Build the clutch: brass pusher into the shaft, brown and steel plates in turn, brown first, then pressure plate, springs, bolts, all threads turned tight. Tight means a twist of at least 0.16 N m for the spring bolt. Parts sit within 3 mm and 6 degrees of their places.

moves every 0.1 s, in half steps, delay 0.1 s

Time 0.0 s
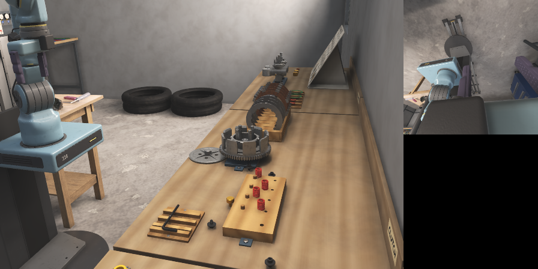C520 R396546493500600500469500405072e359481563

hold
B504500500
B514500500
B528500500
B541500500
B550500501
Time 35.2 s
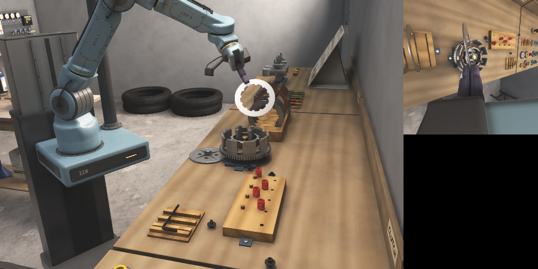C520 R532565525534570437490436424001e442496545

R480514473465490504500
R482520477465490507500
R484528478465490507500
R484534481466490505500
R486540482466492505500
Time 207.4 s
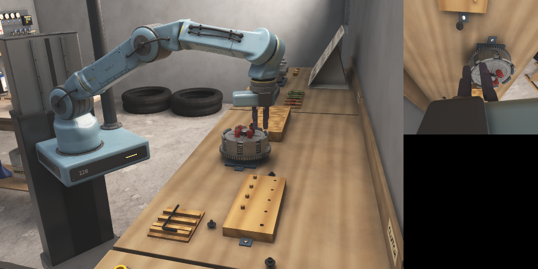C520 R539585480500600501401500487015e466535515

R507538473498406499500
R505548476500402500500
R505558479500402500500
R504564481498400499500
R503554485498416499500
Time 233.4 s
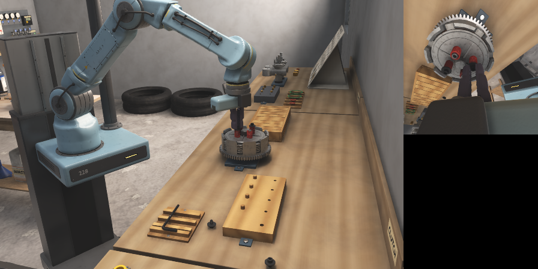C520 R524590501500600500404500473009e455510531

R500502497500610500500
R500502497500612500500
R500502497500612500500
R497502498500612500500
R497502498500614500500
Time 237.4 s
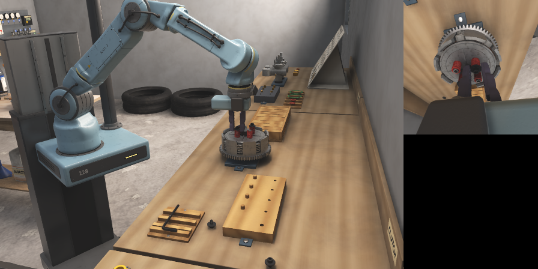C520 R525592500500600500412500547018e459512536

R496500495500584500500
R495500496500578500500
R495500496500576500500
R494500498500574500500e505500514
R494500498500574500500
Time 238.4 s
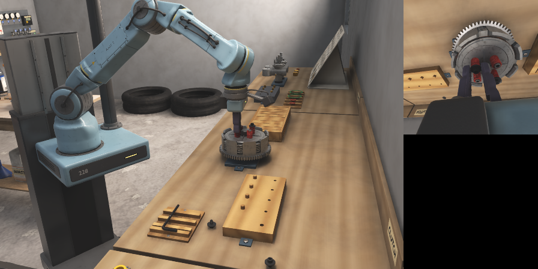C520 R522592499500600500537499593018e463514547

hold
hold
R499500502500502500500
R497500500500516500500
R497500500500528500500
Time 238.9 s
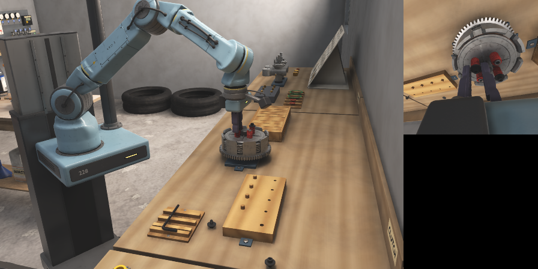C520 R522592499501600500547499588018e463514548

R499500502499520502500
hold
R500500500500502500500
hold
R500500500500500500510
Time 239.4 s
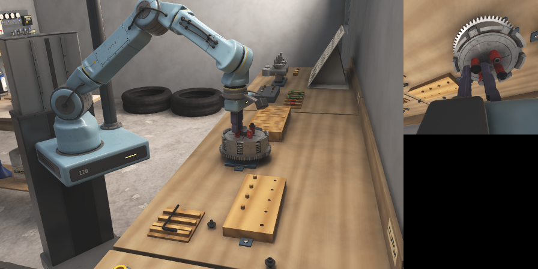C520 R521592499500600500555500584018e464515549

R500500500500500500505
hold
hold
R500498500
R498486499
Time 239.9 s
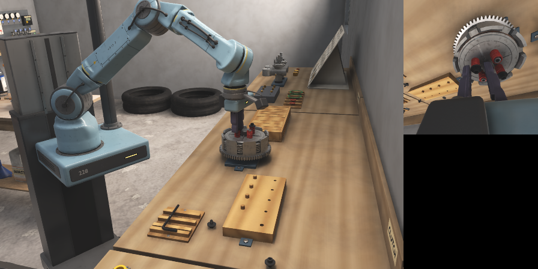C520 R521592499500600500555500584023e464515549

R496472492500494500492
R489470462500460500500
R482478430498424499500
R479490415498410499500
R480496416498406499500
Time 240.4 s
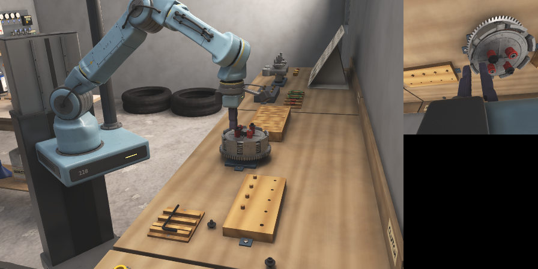C520 R518586486501600499510501599015e460512538

R480500416498406499500
R479502415498406499500
R478502419497408500500
R479502417496408499500
R481502419496408499500
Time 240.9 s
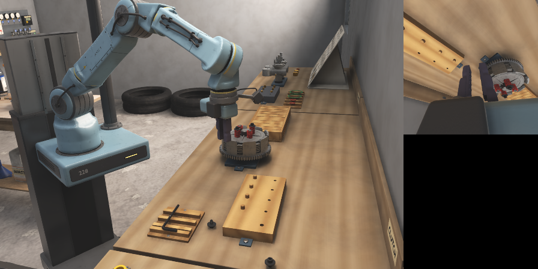C520 R512586463503600498429503570015e454515518

R481504421497410500500
R480506423497412500500
R478504422496412499500
R479504425496414499500
R482506427496416499500
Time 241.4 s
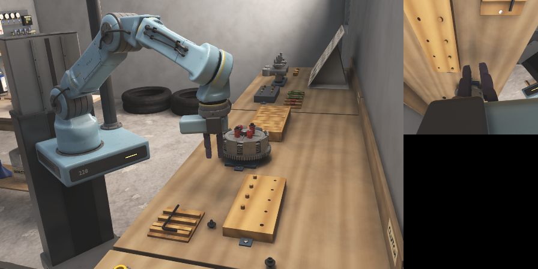C520 R506587442505600498400504494015e448524500

R482510427496416499500
R483514433493418500500
R483518435493418500500e482558444
R486534445496416499500e480564446
R488562459496416499500
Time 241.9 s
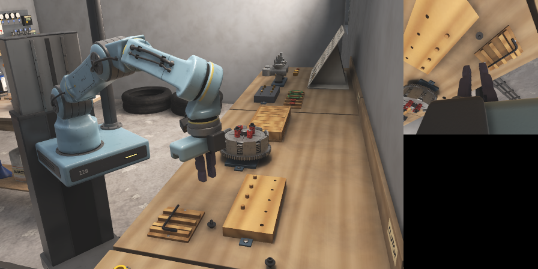C520 R502592423506600498435503424015e444540484

R495570479493430500500
R499556492496454499500
R501530498498476499500
R502512501
hold
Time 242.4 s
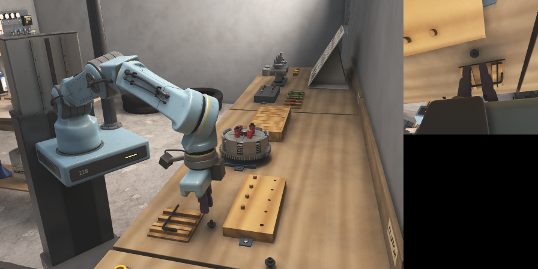C520 R501605420508600498469500405015e442545481

R500500500
hold
R501504498
R502510497
R505520496
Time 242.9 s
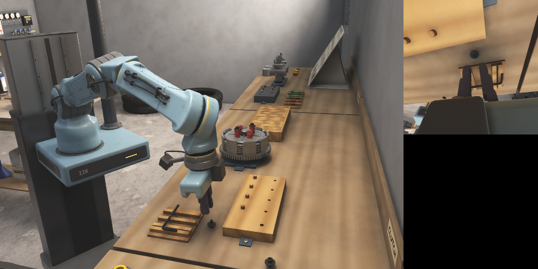C520 R501606420508600498468500405015e443546481

R508530496498500499500
R506532495
R502522494
R500512497
hold
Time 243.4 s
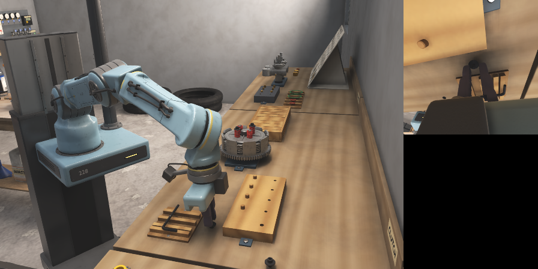C520 R502612419508600497469500405015e444551480

hold
R501500498500500500485
hold
R500500500
hold
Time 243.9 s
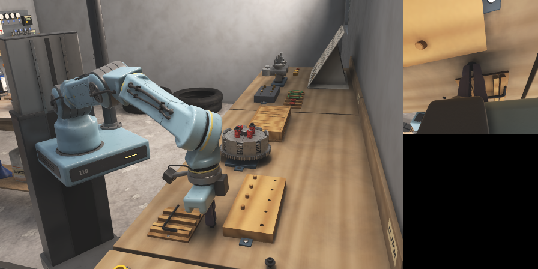C520 R502612419508600497469500405004e444551480

hold
hold
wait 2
R500486500
R499472502
R496462512498494509500
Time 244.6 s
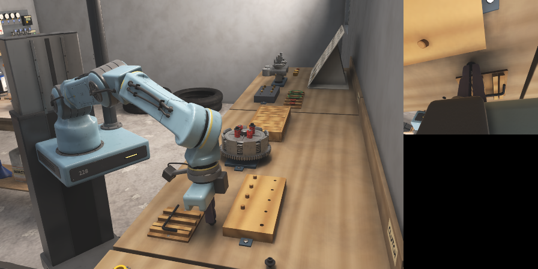C520 R502609419508600497468500405004e444550480

R491462526496488519500
R490470537494484525500
R486482542496480529500
R487492545496480532500
R487496548496482532500
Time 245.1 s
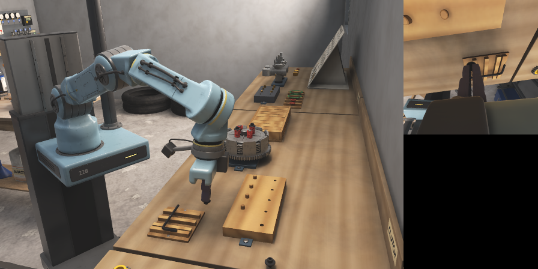C520 R499602428486599492485490402004e449541488

R486496547497482530500
R486498547499480532500
R486500547499482532500
R487500548501482533500
R487500548501482533500
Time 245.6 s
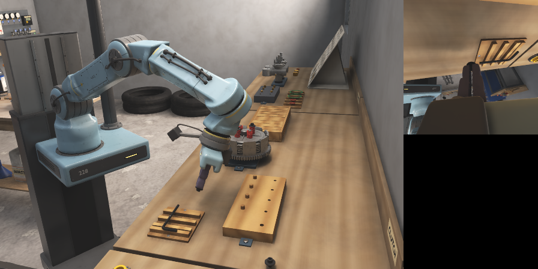C520 R495602441459590486505487401004e455536498

R487504548501484533500
R486508547503484532500
R487516545505484534500
R488528543505486531500
R490536540504488528500
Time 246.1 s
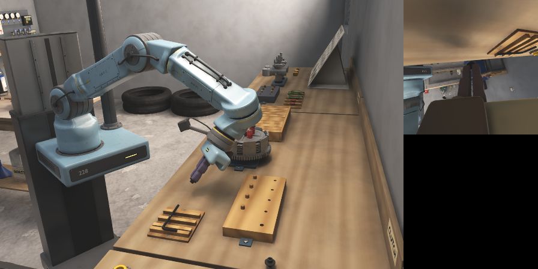C520 R492606454436575481523495403004e463537507

R493532530505490521500
R495524516503494512500
R495512506501498506500
hold
hold
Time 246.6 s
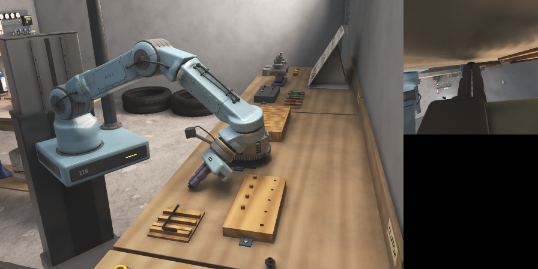C520 R490611458429567479528500404004e467540510

hold
R502500501
R502502501
R500506500
R500508500
R500508500
R500506500
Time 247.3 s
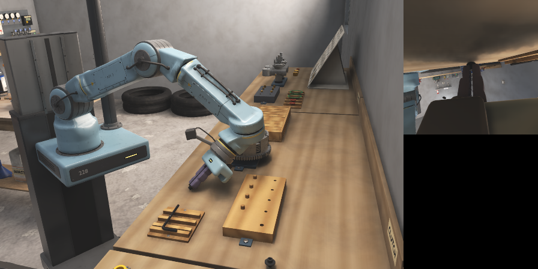C520 R491612459429568479528500404004e467541510

R500500500
hold
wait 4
R500500500500500500524
hold
hold
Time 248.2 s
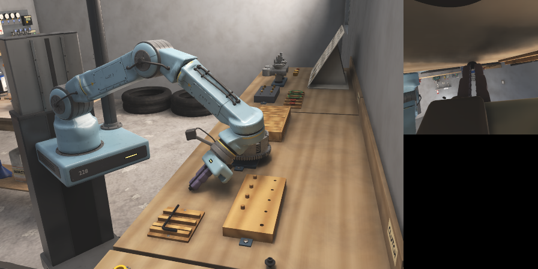C520 R491612459429568479528500404019e467541510

hold
hold
R497496508
R494494518
R495494516502500494500
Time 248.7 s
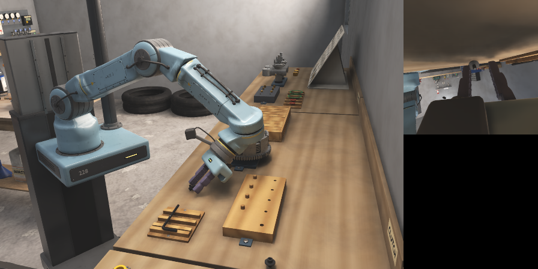C520 R490611460429568479528500404030e467539511

R498496506504500488500
R498498499508500476500
R500500500511500461500
R498500499514502453500
R498502499517502450500
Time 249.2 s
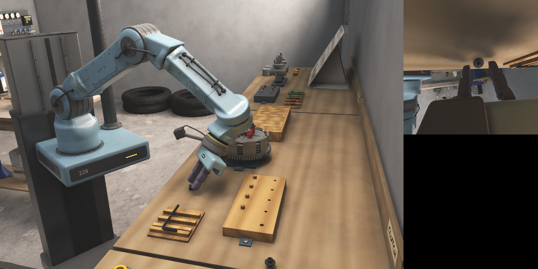C520 R489611461450586485528500404030e456527506

R500502500515500449500
R500502500514500448500
R500502500516502447500
R498502499515502449500
R498504499514500451500
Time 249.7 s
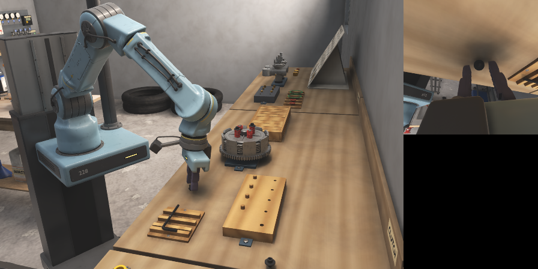C520 R489612461496600499528500404030e434515496

R498506499514500453500
R497504498512500464500
R498502499507500478500
R500502500504500488500
hold
